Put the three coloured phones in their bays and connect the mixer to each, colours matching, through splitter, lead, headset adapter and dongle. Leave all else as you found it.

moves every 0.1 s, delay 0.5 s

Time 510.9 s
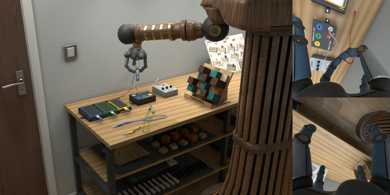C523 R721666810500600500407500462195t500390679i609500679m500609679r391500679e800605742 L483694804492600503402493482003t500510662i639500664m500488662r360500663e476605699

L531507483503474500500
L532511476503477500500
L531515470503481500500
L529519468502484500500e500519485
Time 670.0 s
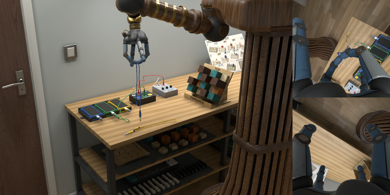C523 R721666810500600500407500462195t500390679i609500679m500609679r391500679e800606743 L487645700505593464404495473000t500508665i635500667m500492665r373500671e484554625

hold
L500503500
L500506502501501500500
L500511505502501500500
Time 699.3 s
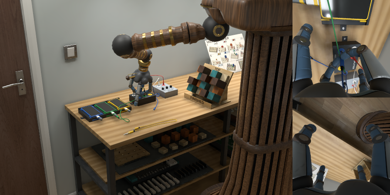C523 R721666810500600500407500462195t500390679i609500679m500609679r391500679e800606743 L488720772486598517403483515003t500510660i619500676m501487662r385500677e471612667

L500500498
L502500499
L503501499
L502501499t500487490i498500501m500522481r501500501
L502501499t500490493i495500502m500517486r505500502
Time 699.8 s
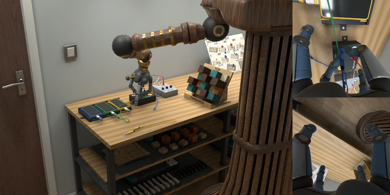C523 R721666810500600500407500462195t500390679i609500679m500609679r391500679e800606742 L488720772487598518402484515003t500510661i616500677m501488662r385500677e471612666

L502501499t500493496m500513491r504500502
L502501499t500491494i499500500m500516488r501500500
Lt500489492i502500499m500519485r498500499
Lt500487490i503500499m500522482r497500499
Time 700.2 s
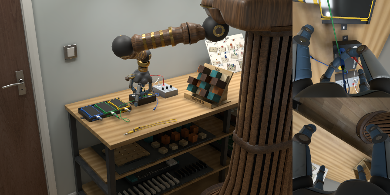C523 R721666810500600500407500462195t500390679i609500679m500609679r391500679e800606742 L488720772488598519402485516003t500510661i616500677m500488662r385500677e471613665

Lt500486489m499523480r497500499
Lt500484487m499526477
Lt500484486i501500500m499526475
hold
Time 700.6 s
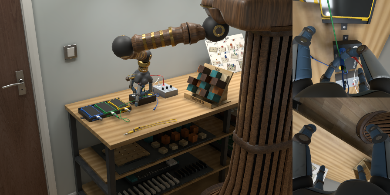C523 R721666810500600500407500462195t500390679i609500679m500609679r391500679e800605742 L489720772488598519402485516003t500510661i612500678m501488663r388500679e471613665

Lm499526476
L501500499499500499500
L502501499498500498500
L502501500498500496500
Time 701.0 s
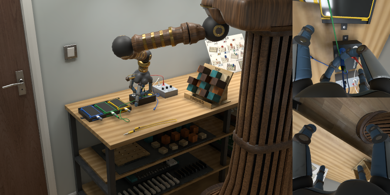C523 R721666810500600500407500462195t500390679i609500679m500609679r391500679e800606742 L488720772488597519402485516002t500510661i615500677m501489662r385500678e471613665

L501501500497500492500
L499501499498500490500
L499501499499500489500
L499501499498500489500
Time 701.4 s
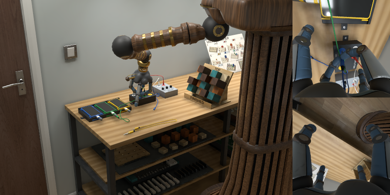C523 R721666810500600500407500462195t500390679i609500679m500609679r391500679e800606742 L488720772489598518402486516002t500510661i616500677m502489662r385500678e471613665

L498502499498500490500
L497501501499500492500t500487490m496519482
L497502500499500493500t500488492i501500499m496518485r498500499
L498502500499500495500t500504504i530500480m496501504r469500480
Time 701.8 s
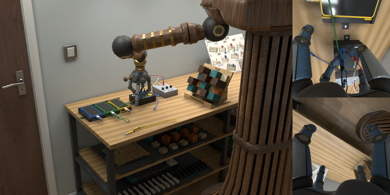C523 R721666810500600500407500462195t500390679i609500679m500609679r391500679e800606742 L488720772499599515401497516001t500510660i616500677m504490662r385500678e471613666

L499501500500500497500
Lm496503504
Lm497505501
Lt500492494i499500501m498511491r501500501
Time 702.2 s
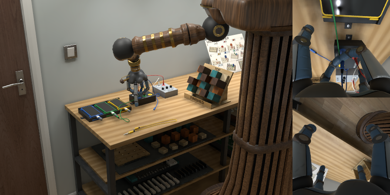C523 R721666810500600500407500462195t500390679i609500679m500609679r391500679e800606742 L488721772513598512402511516000t500507659i616500677m504493659r385500677e472616665

Lt500484488i495500505m498519480r507500506
Lt500480483i492500506m498525472
Li492500506m498524474r508500506
Li492500506r508500506
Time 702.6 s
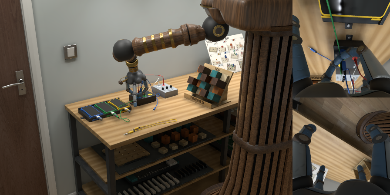C523 R721666810500600500407500462195t500390679i609500679m500609679r391500679e800606742 L487721772517598512402515516000t500512663i644500659m502495664r356500659e472618665

Li492500505r508500506
Li492500505r508500505
Li492500505r508500505
Li492500505r507500504
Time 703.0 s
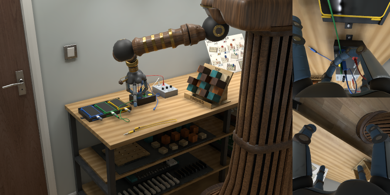C523 R721666810500600500407500462195t500390679i609500679m500609679r391500679e800605742 L487721772517598512402515516000t500509662i639500664m502496662r361500663e472617665

Li492500505r507500504
Li491500504r506500503
Lt500484486i495500502m498523476r503500501
Lt500492492i507500496m498511486r492500495
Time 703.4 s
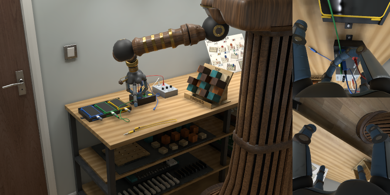C523 R721666810500600500407500462195t500390679i609500679m500609679r391500679e800605742 L487721772517598512402515516000t500509662i629500670m502496662r371500670e472617665

Lt500505498i517500490m498493497r484500490
Lt500511501i522500486m499484501r480500487
Li519500486m498483503r484500488
Li511500491m499484505r489500491
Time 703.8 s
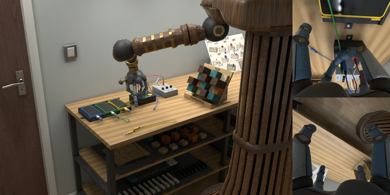C523 R721666810500600500407500462195t500390679i609500679m500609679r391500679e800606742 L487721772517598512402515516000t500509662i619500675m502496662r379500675e472617665

Li507500495m499489503
Lm499493502
Lm499497501r496500496
Lm499500500
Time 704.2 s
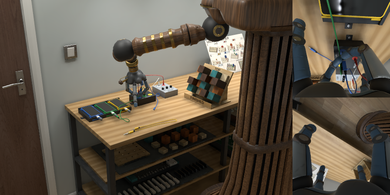C523 R721666810500600500407500462195t500390679i609500679m500609679r391500679e800606742 L487721772517598512402515516009t500516661i637500665m501487660r361500664e472617665

Lm500502500
Lm500503499r496500496
L501498500500500502500m500504499r497500497
L503495500499501508500
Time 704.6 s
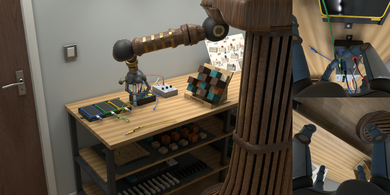C523 R721666810500600500407500462195t500390679i609500679m500609679r391500679e800606742 L487721772517598512402515516026t500520663i646500657m500474664r356500660e472617665

L504492501499502513500m500503500
L504491502499502515500
L504493502499502512500r497500497
L503495503499501506500m500501500
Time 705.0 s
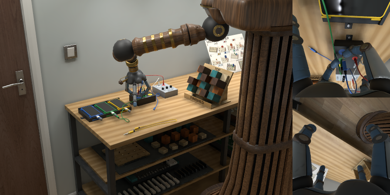C523 R721666810500600500407500462195t500390679i609500679m500609679r391500679e800606742 L487721772516598512402514516024t500520663i646500657m499476663r357500660e472617665

L501497504
L500498504r497500497
L501498504
L501497504r497500497
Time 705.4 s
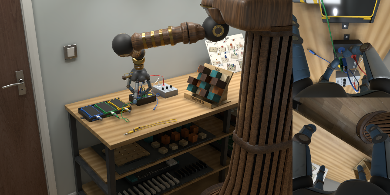C523 R721666810500600500407500462195t500390679i609500679m500609679r391500679e800605742 L488719773498599510402496518021t500520663i646500657m500480663r358500661e471612669

L502498503m500500499r497500497
L501498501r497500497
Lr497500497
Lr497500497
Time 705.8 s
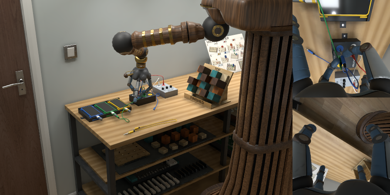C523 R721666810500600500407500462195t500390679i609500679m500609679r391500679e800605742 L488718775495599509402493519021t500520663i646500657m500480663r359500662e471610673

Lm499500500r496500496
Lm498499500
Lr494500495
hold
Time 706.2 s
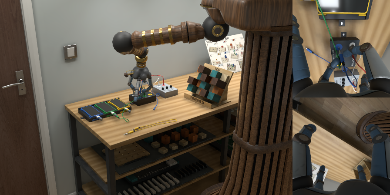C523 R721666810500600500407500462195t500390679i609500679m500609679r391500679e800605742 L489717776495599510402493519020t500520663i646500657m501480663r362500664e471610674

hold
L501502500501500505500r495500496
L501503500502500509500t500497500m499503500r493500494
L501501500502500507500t500495500m500505500e500496507
L501500500
Lt500495500m500505500
L500500499t500495500m500505500
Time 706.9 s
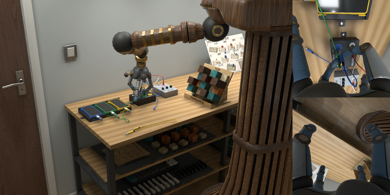C523 R721666810500600500407500462195t500390679i609500679m500609679r391500679e800606742 L489717776495599510402494519021t500520663i646500657m500479663r361500664e471610674

Lt500495500m500505500
Lt500501500m500505500
Lm499505500
Lm499505500
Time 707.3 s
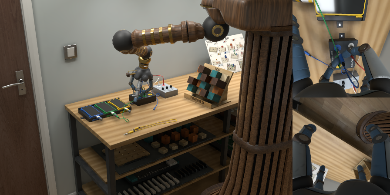C523 R721666810500600500407500462195t500390679i609500679m500609679r391500679e800606742 L489718777486598512403484519013t500516663i646500657m500483663r355500658e471609676

Lm499506501
Lm500506501
Lt500499500m500501499
Lt500497499i498500502m500503496r501500501
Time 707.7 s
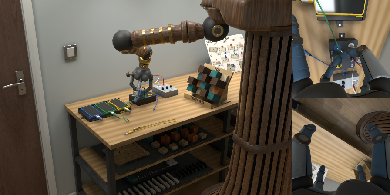C523 R721666810500600500407500462195t500390679i609500679m500609679r391500679e800606742 L489718777486598512403484519003t500511663i646500657m501489663r354500658e471609676

Lt500495497i494500505m500506494r504500504
Lt500494496i493500506m500509493r509500507
L499498497499500498500i492500506r509500507
L498498496499500496500i492500506r508500506
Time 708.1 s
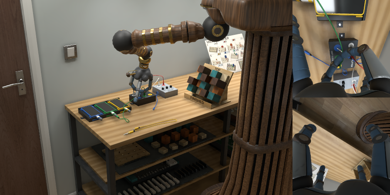C523 R721666810500600500407500462195t500390679i609500679m500609679r391500679e800606742 L489718777486598512403484519000t500514663i646500657m500495664r354500658e471609676

L497498496500500495500i492500506r508500506
L497498495499500494500i492500505r508500505
L496499494499500494500i492500505r508500505
L497499495499500495500i492500505r508500505
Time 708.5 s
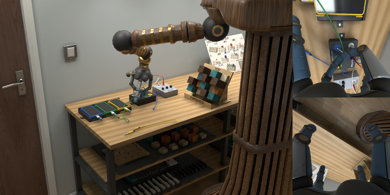C523 R721666810500600500407500462195t500390679i609500679m500609679r391500679e800606742 L489718777486598512403484519000t500512662i641500661m500496662r358500661e471609676

L498499495499500495500i492500505r508500505
L497499496500500496500i491500505r507500504
L498499497500500497500t500497498i492500504m500505496r506500503
Lt500501500i496500502m500500499r502500500
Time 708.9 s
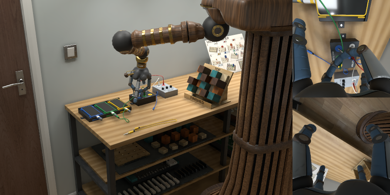C523 R721666810500600500407500462195t500390679i609500679m500609679r391500679e800606742 L488717775494599510402492519000t500511662i632500668m500496662r369500669e471609673

Li503500498r498500498
Li508500496r493500496
Li509500495r491500495
Lt500499500i508500495r492500496
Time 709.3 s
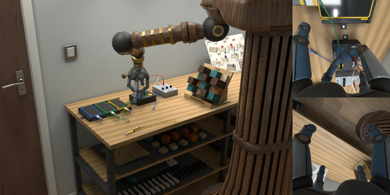C523 R721666810500600500407500462195t500390679i609500679m500609679r391500679e800606742 L487717774501600509402499519000t500511662i622500674m500496662r378500675e471610670

Lr495500497
Li504500498r497500498
Lt500498500m500502499r498500499
Li502500499r498500499
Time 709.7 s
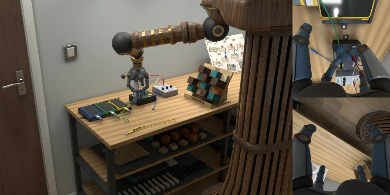C523 R721666810500600500407500462195t500390679i609500679m500609679r391500679e800606742 L487717773502600509402500519000t500513662i622500674m500495662r378500674e471610670

Lt500502500i504500497m500497500r495500497
Lt500507500i510500492m500489500r490500492
Lt500510500i513500489m500483500r487500489
Lt500509500i511500491r489500491
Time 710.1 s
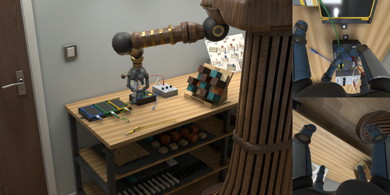C523 R721666810500600500407500462195t500390679i609500679m500609679r391500679e800606742 L487717773502600509402500519000t500512662i630500670m500495662r370500670e471610670

Lm500491501
hold
hold
L500499499
L500496499
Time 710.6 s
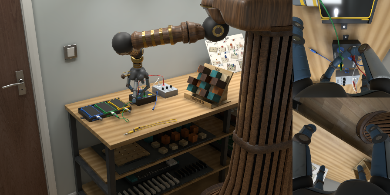C523 R721666810500600500407500462195t500390679i609500679m500609679r391500679e800606742 L487717773502600509402500519012t500518662i639500663m500486662r361500663e471610670

L500492500
L501490500
L501490500
L501490502499500500500
L501491504498500501500
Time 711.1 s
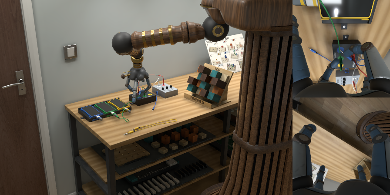C523 R721666810500600500407500462195t500390679i609500679m500609679r391500679e800606742 L486717773502600509402500519026t500523662i646500657m500478663r354500657e471610670

L501491506497500501500
L501491508496500501500
L502492508495500501500
L502493507496500501500e502493523
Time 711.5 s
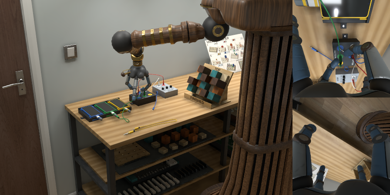C523 R721666810500600500407500462195t500390679i609500679m500609679r391500679e800606742 L487714774502600509402500519026t500523662i646500657m500478663r354500657e471608670

L502495504498500500500m499499500e501493514
Le501498507
Lm498499501
L499499499
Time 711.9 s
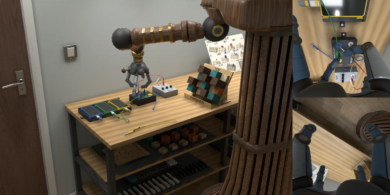C523 R721666810500600500407500462195t500390679i609500679m500609679r391500679e800606742 L487710776501600504402500519026t500523662i646500657m501478663r354500657e471605676

hold
hold
hold
L501500501500493500500
